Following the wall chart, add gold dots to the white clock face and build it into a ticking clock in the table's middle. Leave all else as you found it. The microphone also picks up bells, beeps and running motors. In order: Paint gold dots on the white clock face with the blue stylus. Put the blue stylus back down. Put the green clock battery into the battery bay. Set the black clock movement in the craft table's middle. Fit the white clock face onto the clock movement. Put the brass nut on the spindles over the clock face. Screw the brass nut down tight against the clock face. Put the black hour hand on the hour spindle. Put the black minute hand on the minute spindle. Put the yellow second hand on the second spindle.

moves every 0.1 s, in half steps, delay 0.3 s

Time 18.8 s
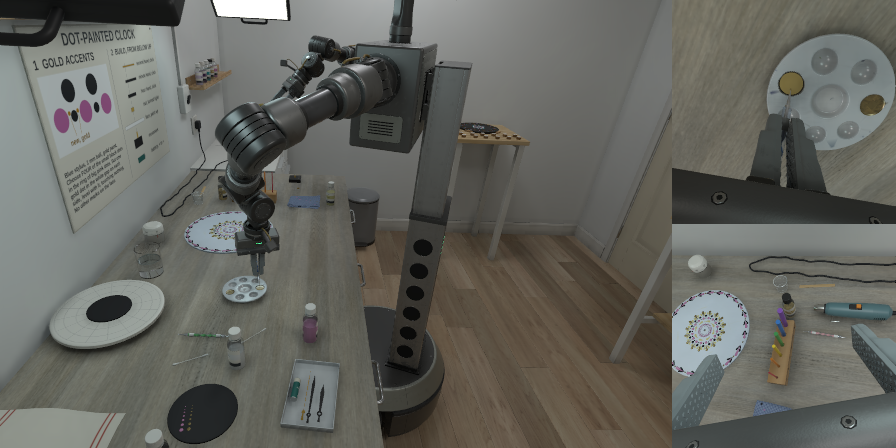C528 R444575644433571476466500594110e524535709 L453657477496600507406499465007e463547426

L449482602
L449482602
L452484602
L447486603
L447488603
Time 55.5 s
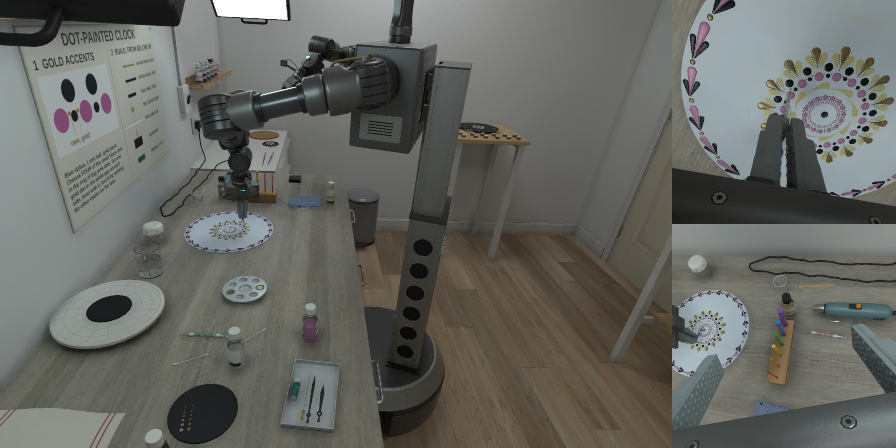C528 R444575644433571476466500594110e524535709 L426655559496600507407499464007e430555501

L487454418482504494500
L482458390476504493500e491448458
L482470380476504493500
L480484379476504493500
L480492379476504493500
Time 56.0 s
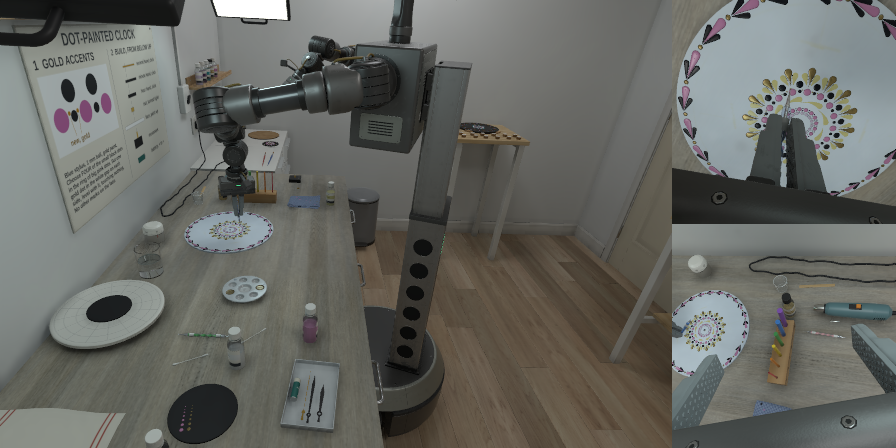C528 R444575644433571476466500594110e524535709 L424648551497600502406498465007e428550496

L479496377476502493500
L479498377476502493500
L480502379476504493500e506490464
L480504379476504493500e506492469
L480506379476504493500e507496471
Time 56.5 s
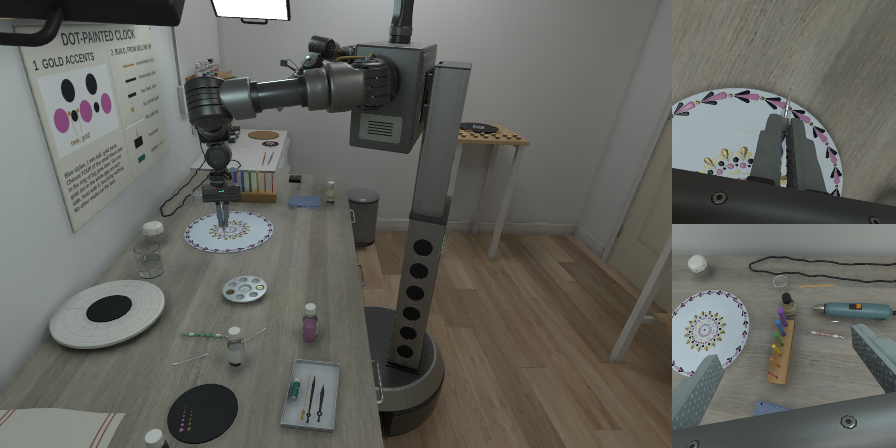C528 R444575644433571476466500594110e524535709 L419644518503598480405497469007e429543484

L480508379478504492500e507502474
L480512379478504492500e506506479
L480514382478504492500
L480518382476504493500
L480522382476504493500
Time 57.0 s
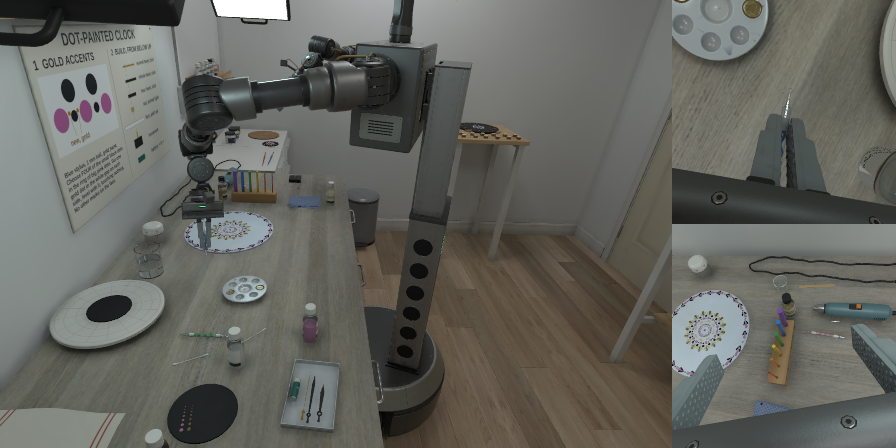C528 R444575644433571476466500594110e524535709 L414646487508592462404497473007e430542476

L481534386476504493500
L483544395478504492500
L487550418481504495500
L489548442485502497500
L494544471
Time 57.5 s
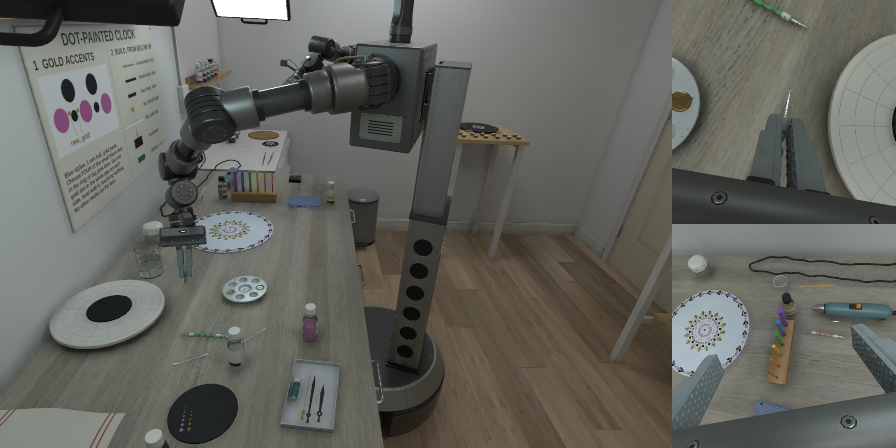C528 R444575644433571476466500594110e524535709 L409652458513582444403499476007e432548473

L498536488e511548514
L499532498e512540508
L500530500500500500511e513536513
hold
L501508502
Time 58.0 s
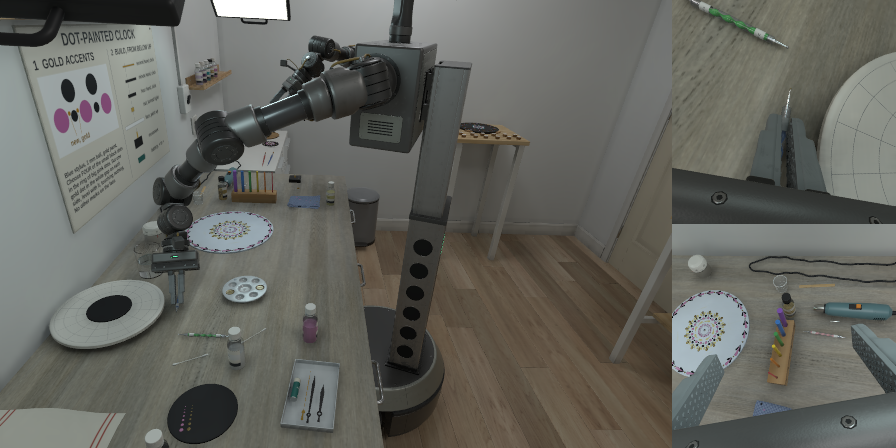C528 R444575644433571476466500594110e524535709 L407663447515577437403500477007e434562480

hold
hold
hold
L499484498
L500466500
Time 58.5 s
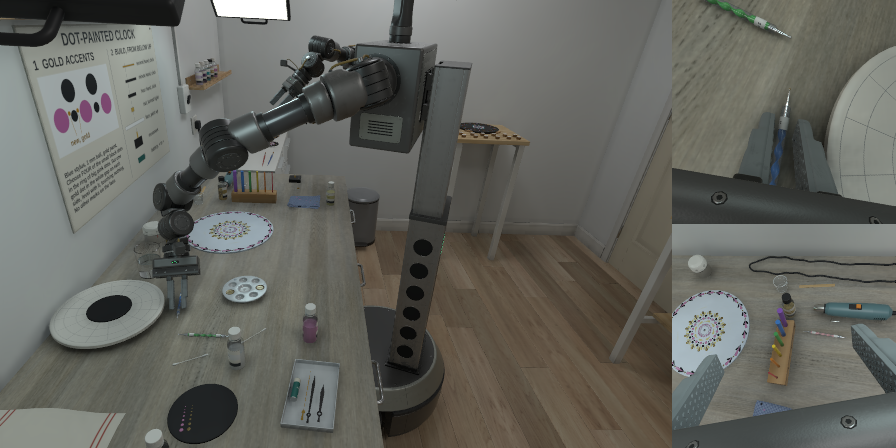C528 R444575644433571476466500594110e524535709 L407666447515576437403500477018e436567482

L500446500
L501440502500502500503
L502442499503506500500
L502450499506514498515
L503452497510532497500
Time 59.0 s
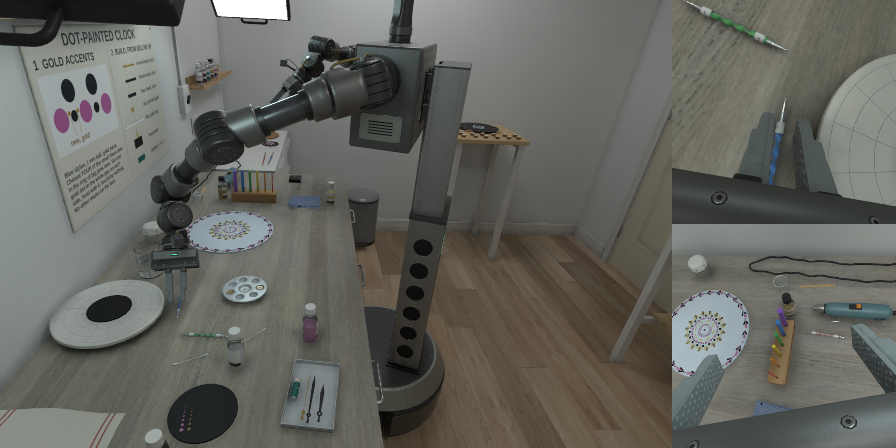C528 R444575644433571476466500594110e524535709 L407658447514577437403499477018e434562478

L504448499515550496514
L514446499516562497500
L520448499514564499514
L526450500513564500500
L528452500508564501514
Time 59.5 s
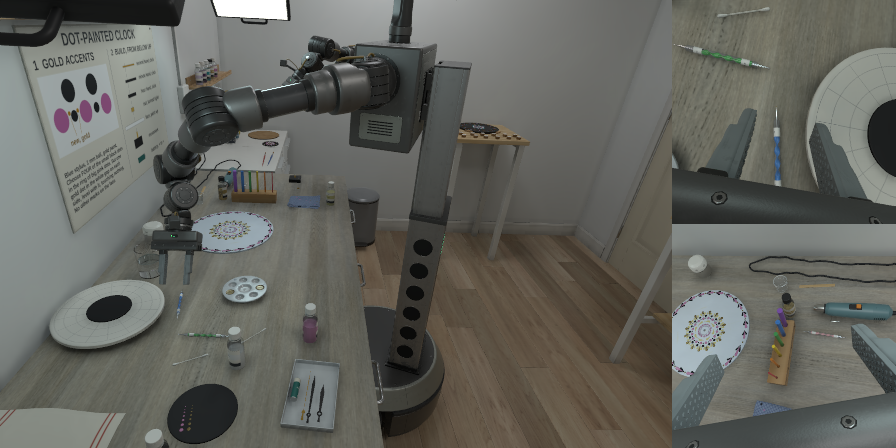C528 R443575644434571476466500594110e524535709 L408645447500581442400502504048e436546462

L531454500505564503500e582478399
L531454500504564505514e598490396
L536454499499566506500e615504395
L536456499496566508514
L537458498492564512500
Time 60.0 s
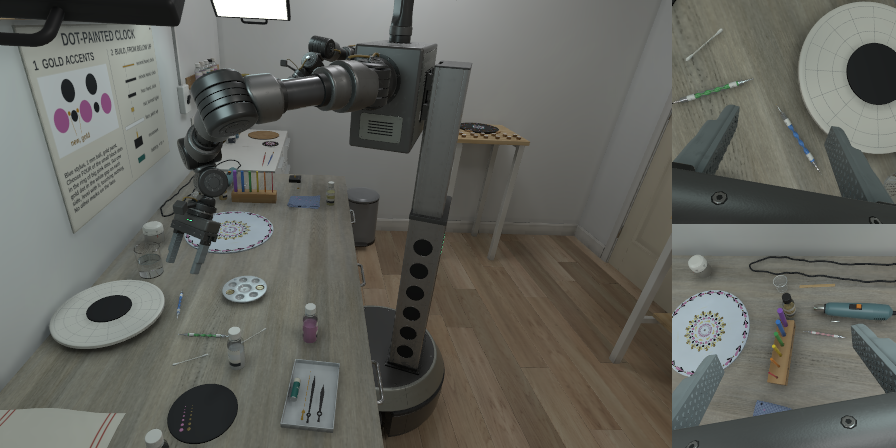C528 R444575644434571476466500594110e524535709 L414633447470585457417499556082e450534436

L536458499490560513509
L533464499490552513500
L527472498493542511500
L516484500495526507500
L506494501
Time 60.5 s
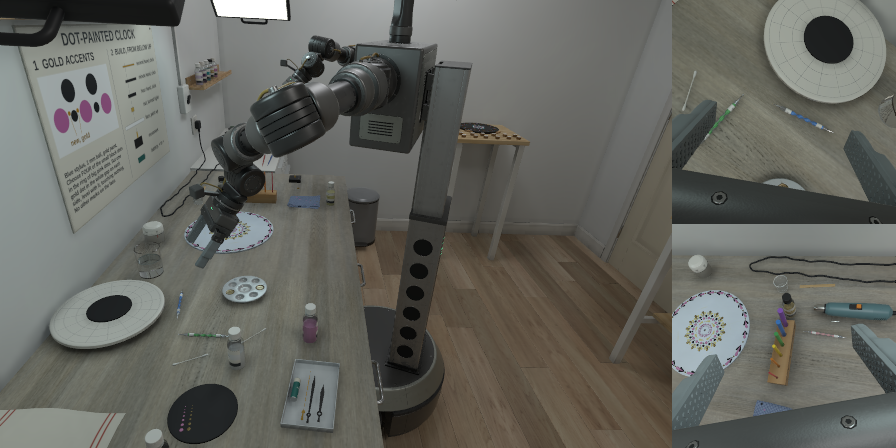C528 R444575644433571476466500594110e524535709 L423622447444580476458498591110e482534413

hold
hold
L498500501
hold
hold
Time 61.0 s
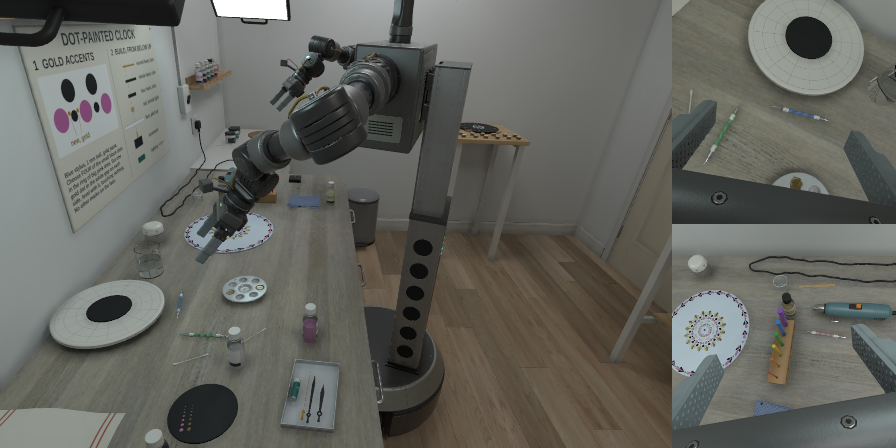C528 R444575644434571476466500594110e524535709 L426619447438577483473500596110e499535407

L500500500 B500500503
B499500512
B498500526
R500500497 L503500497 B498500541
R501498494 L503500495 B497500554
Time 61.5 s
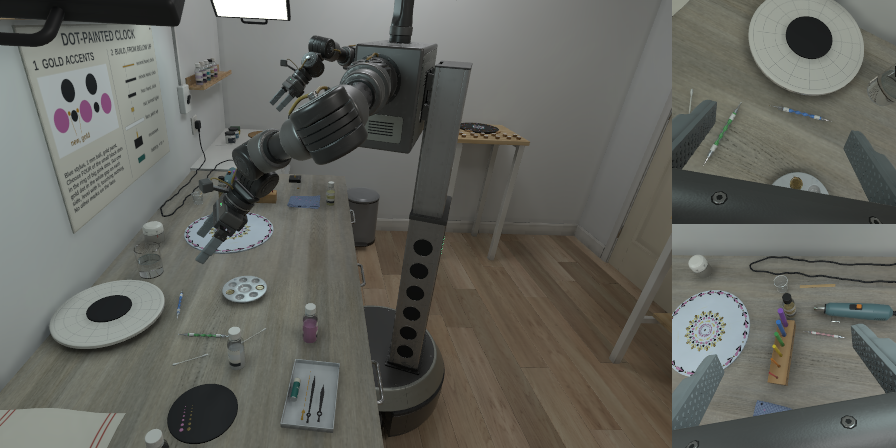C528 R443575643434571476466500594110e524535709 L427619446438577483473500596110e499535407

B496500564
B496500571
R500500500 L503500500 B496500576
R500500500 L503500500 B495500578
B495500577
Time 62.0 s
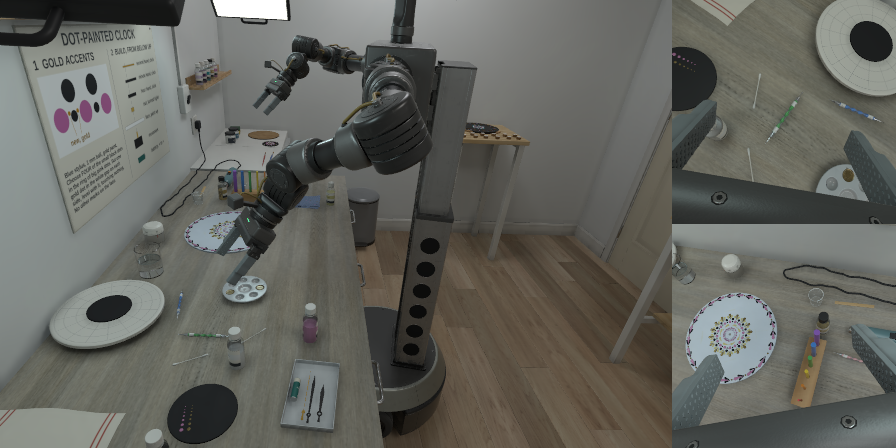C528 R431575621439571465450500587110e502535702 L449619424442577472456500590110e524535399

B495500572
B496500564
B497500554
B498500543
R498500504 L497498503 B498500529
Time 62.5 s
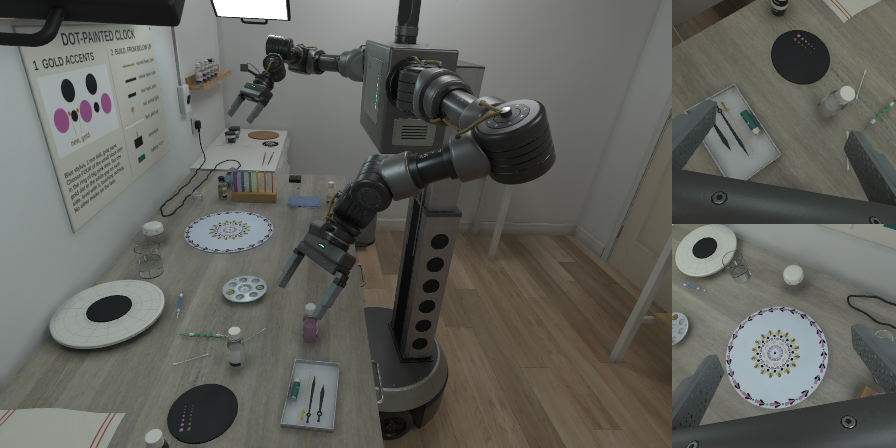C528 R421575584450571450429500570110e467535680 L491619399452577458434500575110e570535396

B499500513
R501500504 L496498501
hold
L497500503
hold
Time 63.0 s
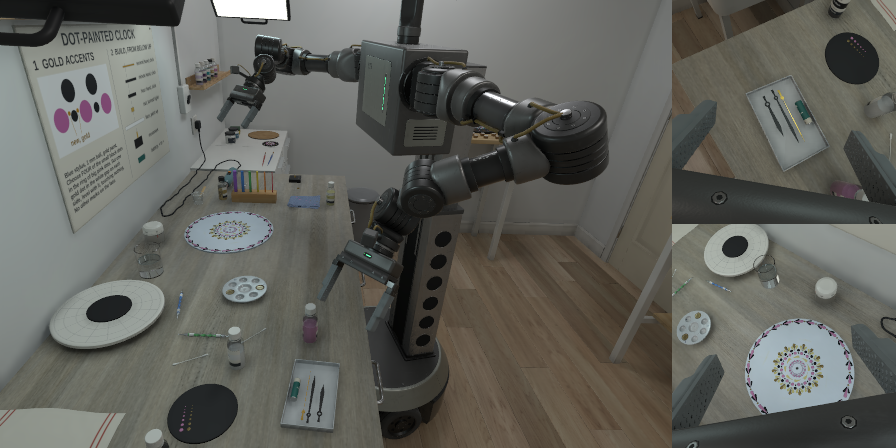C528 R419575568456571445421500562110e452535667 L510619392457577453426499567110e593535398

R500498500
hold
hold
hold
R486510524500504500500 L494508474495506494500
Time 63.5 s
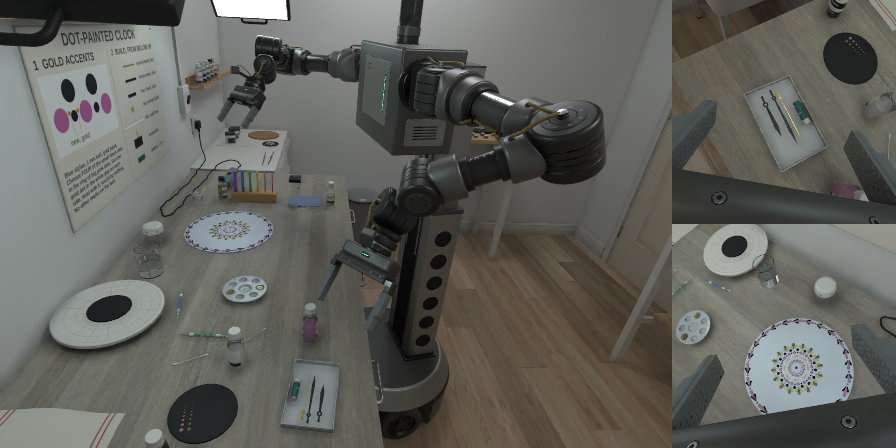C528 R419575569456571445421500562110e452535667 L509619392457577453426500567110e592535398

R471520550502510499500 L485518445490512485500
R456532578503516497500 L474534421488524476500
R452540596502520496500 L461544418490536472500
R468548606502520496500 L447554445498552478500
R491552611502520499500 L438560484510562490500
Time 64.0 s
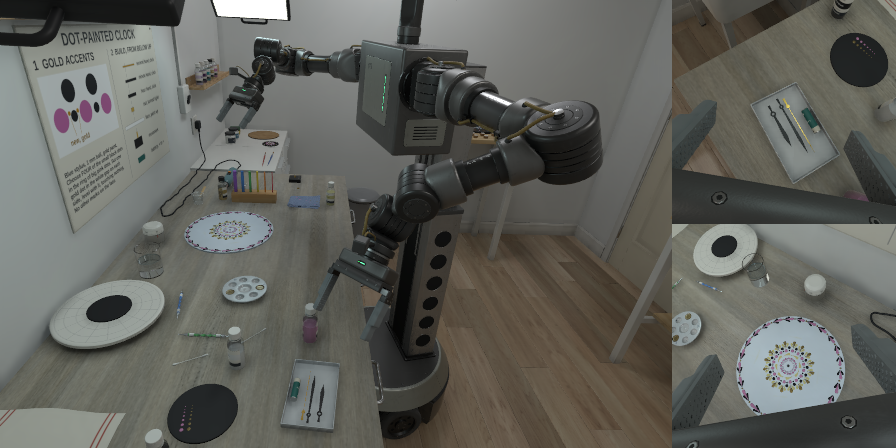C528 R416577575454571447424500565110e455536670 L507621386459577452430507571110e590534397

R509552612502520499500 L443562519518566503500
R516554614502520499500 L452562537518566516500
R522554612502520499500 L470564543516564529500
R525556609502520499500 L488564539512558534500e467538501
R530554605502520499500 L500554526507542528500
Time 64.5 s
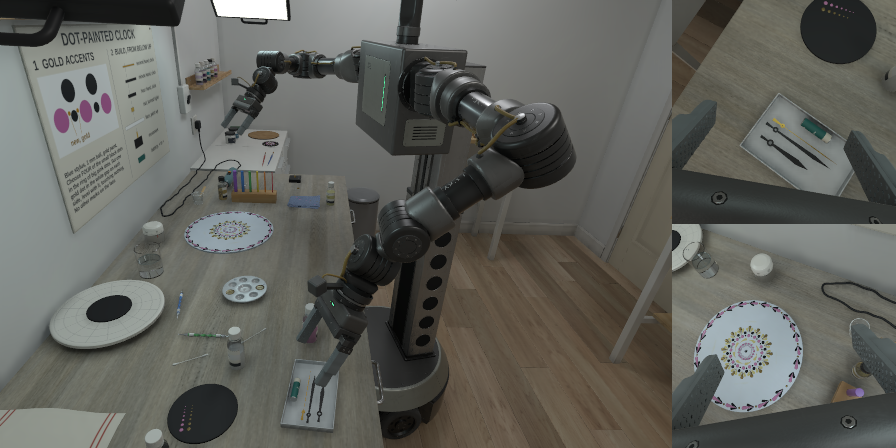C528 R411590602448573457437501577110e470541686 L493636379449583477472509595110e577536394

R532556605502520499500 L508546516502526519500
R537556604500518500500 L504524507
R540558605500518500500
R543556602501520502500 L500498503501500502500
R544556601501520502500 L501500502
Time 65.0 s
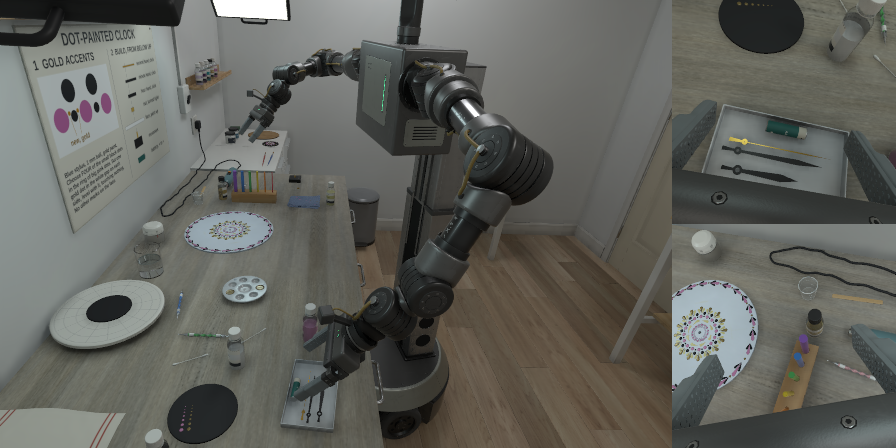C528 R418604629442574467451500587110e492538700 L491650385430571505508500600110e569544394

R546556597498520501500
R549556594498520501500
R553558596500520503500
R555558592500518503500e526492507
R558560589500520503500
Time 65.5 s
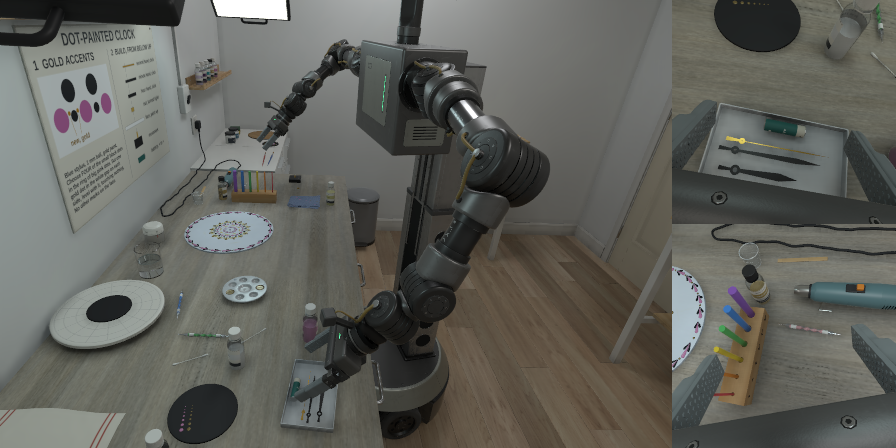C528 R429618654437574477466500594110e508530706 L492650385429571506509500600110e568545394

R563560586500520503500
R572562578500520503500
R577562571500520503500
R583562556500520503500
R585560544500518503500
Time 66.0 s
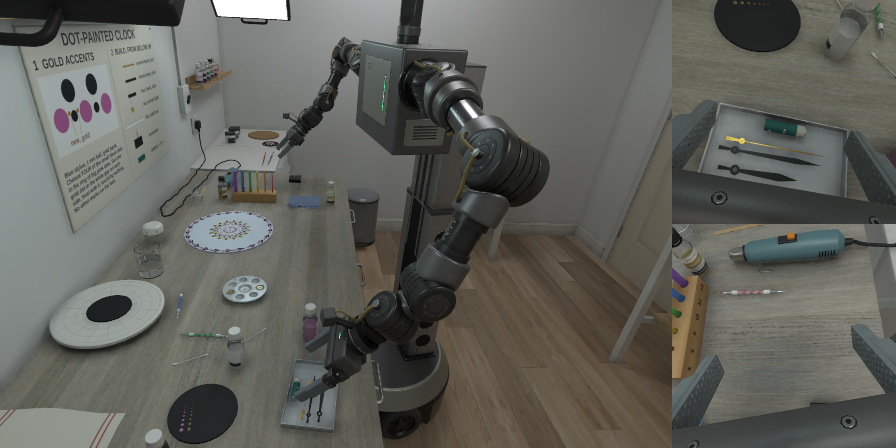C528 R444633677432573488482500598110e514528708 L492650386429571506508500600110e568545394

R567554528500514503500
R541544518500510503500
R515526506
hold
hold
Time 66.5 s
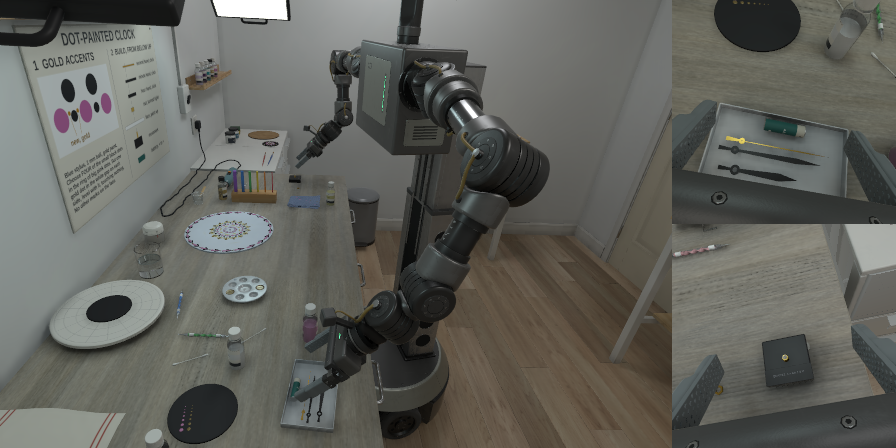C528 R462647688430572497496500600110e510537707 L492650386429571506508500600110e568545394

hold
R500500500
hold
R497502500
hold
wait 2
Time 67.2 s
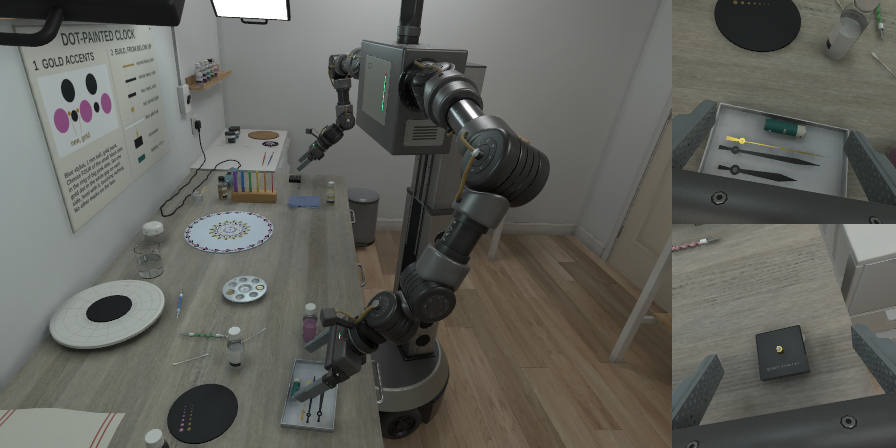C528 R464650689429571498498500600110e508541706 L492650386429571506508500600110e568545394

R497514497500500500487 L493512504500500500485
R496532493500500500468 L484528508500500500460
R494550489 L475542513
R493556488 L473548514500500500460
R495548491 L480546511500500500474
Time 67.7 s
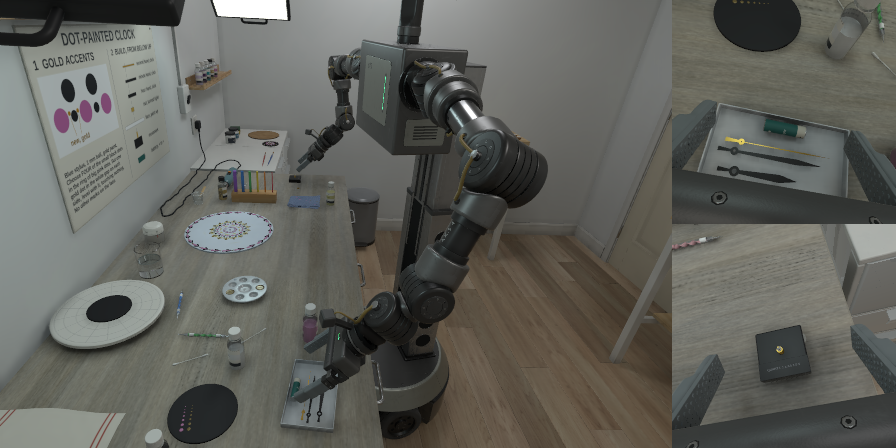C528 R464651689429571498498500600109e508542706 L491650386429570506508500600110e567545394

R499536496 L489538506
R502526499 L498528501
R500520500 L500520500
R500512500 L500512500
hold
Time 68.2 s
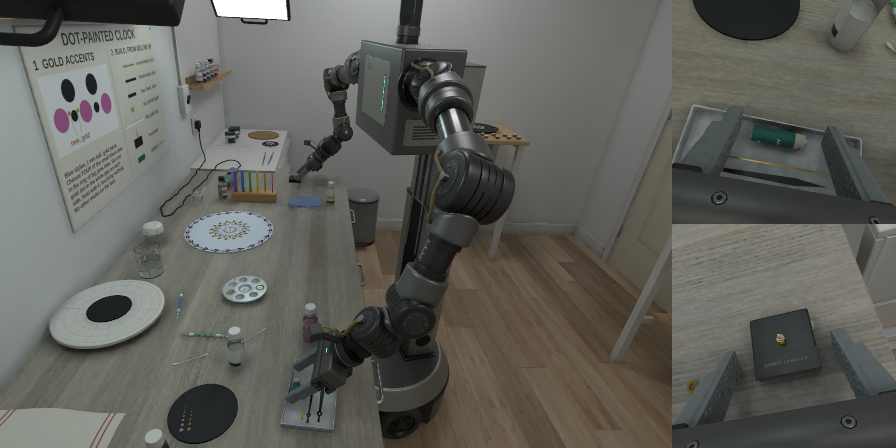C528 R462663687429571498498500600078e504554702 L486662388429570506509500600069e558554396

hold
R500498500500500500485 L503500500500500500487
hold
R500500500
hold
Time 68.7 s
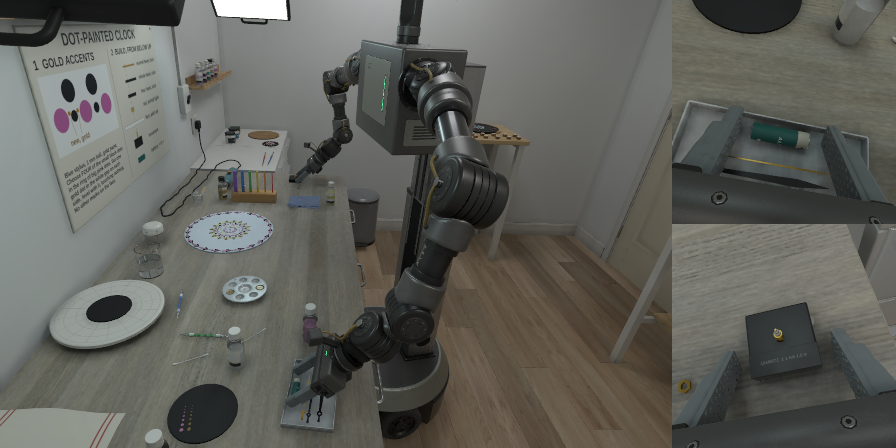C528 R462665686430571498498500600078e503556701 L486664388429570506509500600069e557557397

R500500500500500500476 L500500500500500500479
hold
hold
hold
R500500500500500500490 L500500500500500500490
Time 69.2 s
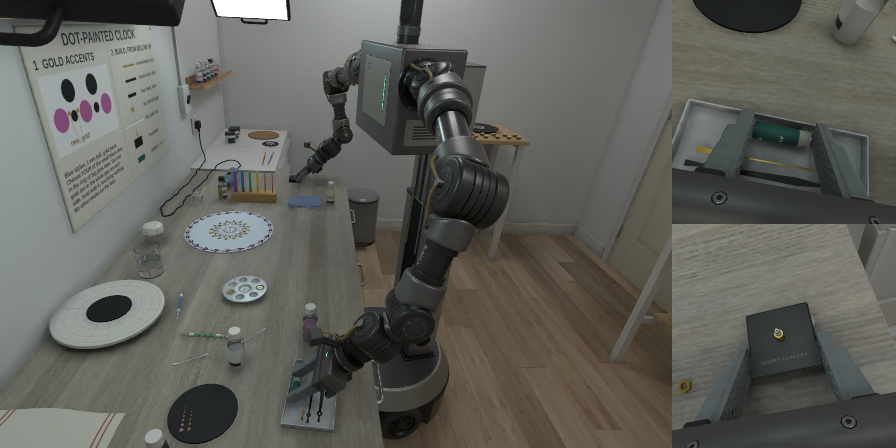C528 R462665686429571498498500600055e503556701 L486664388429570506509500600049e557557397

R500500500500500500490 L500500500500500500490
R500500500500500500490 L500500500500500500490
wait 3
R502484499
R500466497496500501500
R499440486481502502500
R496420470461504503500
R493402457444508505500
R491394445433510503500 L500496500
R490398431428508500500 L498484501
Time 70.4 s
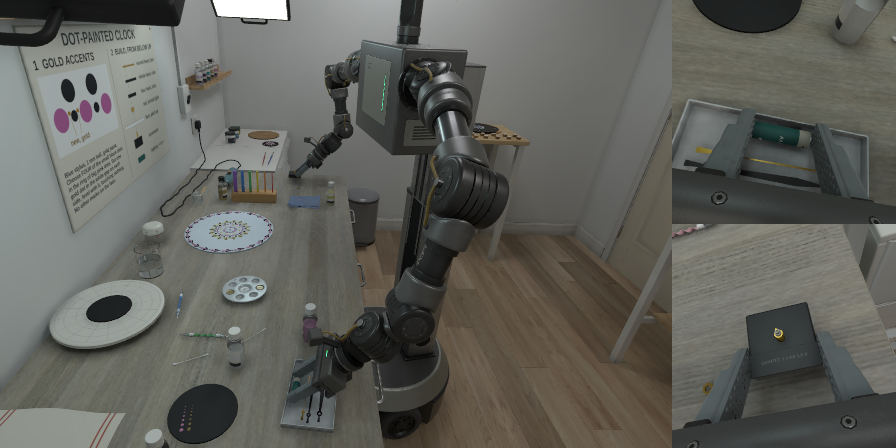C528 R462657685429570494499508600055e505551703 L486664388429570506509500600049e557557397

R487406418427506496500 L493468504
R486414411430504493500 L473448517499506498500
R485414403430502490500 L448434535500516497500
R486420398429498486500 L430424550502522496500
R486428395429496480500e505496503 L423426558502524496500
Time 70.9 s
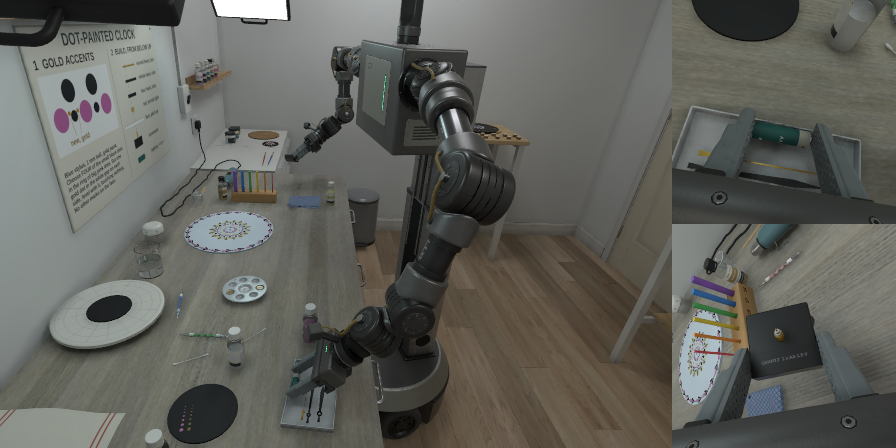C528 R460633668427557462506561579055e511533707 L485660389429571506509500600049e558555396

R486434392433494478500e501506502 L428432573500524497500
R485434391433492475500 L435438587500524497500
R487438389433490472500 L442444600500524497500
R487442389436486470500 L445448600502524496500
R487446386438484468500 L449452604503524497500
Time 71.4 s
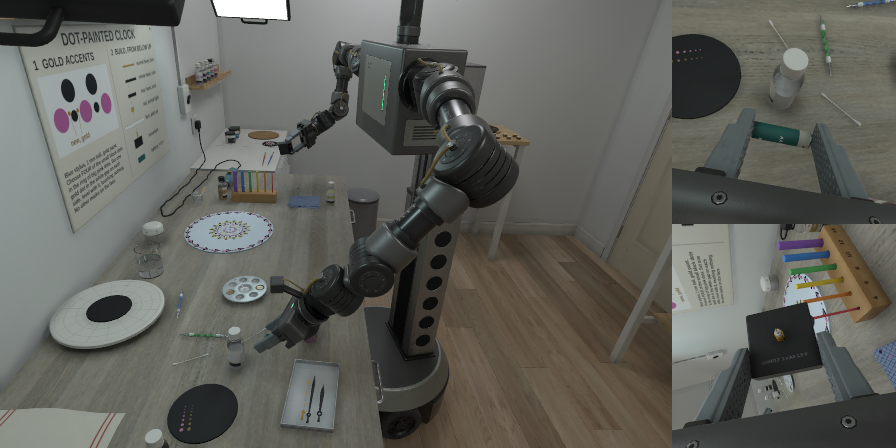C528 R457616645434538435516591537055e513530708 L470644401433572518525499597049e557545394

R486450385441480466500 L451452608503524500500e447482505
R488454385444478463500 L457456611503524500500e444484507
R488456385447474464500 L458456612502524499500
R487462386448472462500 L462458614503524500500
R487468386451468460500 L463460613503524500500
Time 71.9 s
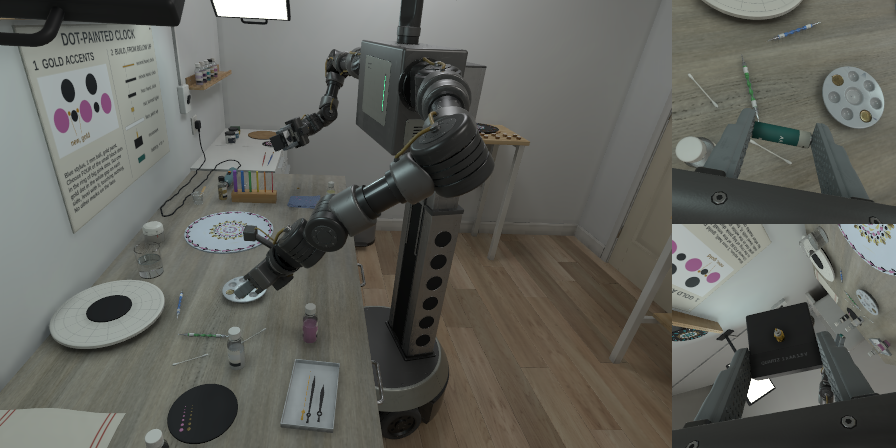C528 R453600614452509413543589485055e506539705 L455630429440573533546498589049e547541395

R488472385453464458500e421580438 L465460615504524502500
R488478385456462459500e419582427 L466460616503522500500
R488488388461460459500e423584416 L469462616504522502500
R490498387464456460500e428588404 L471462619504524502500
R489510392467454460500 L474464620505524503500
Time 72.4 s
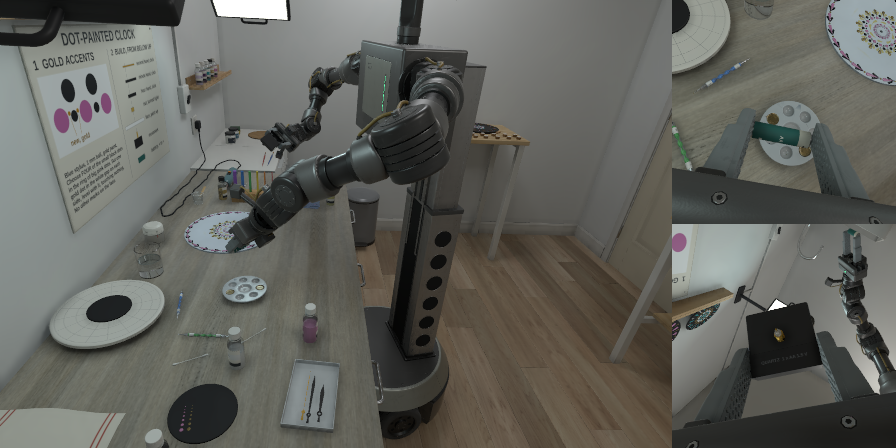C528 R450592588473484405573561469055e489557695 L447621455447572545562496578049e531538398

R491522398470452460500 L476464618504522505500e422488544
R493546415473448460500 L477464617504522505500
R495564431475446463500 L481464619505524503500
R498568450480454470500 L484466622505524503500
R499554462485464476500 L485466624507522505500
